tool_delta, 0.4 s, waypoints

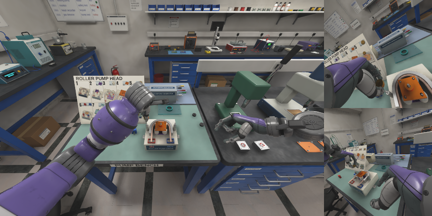R 237 361 252, -68 71 -19, -27 0 96, 26, tips 15 18 124, 15 75 125, 6 44 74, -10 40 66. L -80 385 375, 0 100 1, 27 1 -96, 18, tips 15 -29 124, 24 -63 125, 7 -62 125, -10 -42 56. Base. Head 0 41. Camera 546, 0 66 75, 100 0 0

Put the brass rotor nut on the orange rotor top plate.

R500500500t500500500i500500500m500500500r500500500 L566528508500501500485t502488497i499507498m500503499r500500500 B500500500
